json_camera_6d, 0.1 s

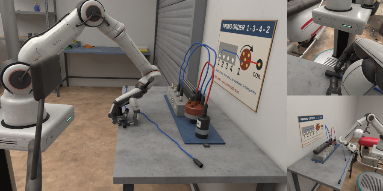R -90 144 1019, 0 98 -21, -100 -1 -8, 8, tips 24 46 154, 25 88 156, 9 62 105, -14 57 94, -30 55 84. Base. Camera 474, 4 -94 -33
{"arm": {"position": [-0.090, 0.144, 1.019], "rotation": [0.077, -0.208, -0.975, -0.997, -0.013, -0.076], "gripper": 0.008, "thumb": [0.024, 0.046, 0.154], "index": [0.025, 0.088, 0.156], "middle": [0.009, 0.062, 0.105], "ring": [-0.014, 0.057, 0.094], "little": [-0.030, 0.055, 0.084]}, "base": [0.000, 0.000, 0.000]}

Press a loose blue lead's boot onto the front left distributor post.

{"arm": {"position": [-0.090, 0.144, 1.019], "rotation": [0.077, -0.208, -0.975, -0.997, -0.013, -0.076], "gripper": 0.004, "thumb": [0.024, 0.046, 0.154], "index": [0.026, 0.083, 0.156], "middle": [0.009, 0.062, 0.105], "ring": [-0.014, 0.057, 0.094], "little": [-0.030, 0.055, 0.084]}, "base": [0.000, 0.000, 0.000]}
